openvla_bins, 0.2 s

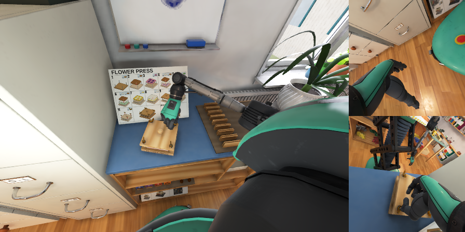R -3 46 619, 1 68 73, -43 66 -61, 3, tips 18 34 107, 19 60 108, 6 43 74, -10 40 66, -21 39 60. L -358 818 459, -1 92 39, 53 33 -78, 96, tips 15 12 123, 21 -106 124, 4 -106 125, -13 -107 122, -28 -104 102. Base. Head -33 43. Camera 1368, 3 -70 -72

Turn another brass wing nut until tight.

129 124 132 129 108 106 8 128 128 128 128 128 128 128 128 128 128 128 128 128 128 128 128 128 128 128 128 128 255 128 128 128 128 128 128 128 128 128 128 128 128 128 128 128 128 128 128 128 128
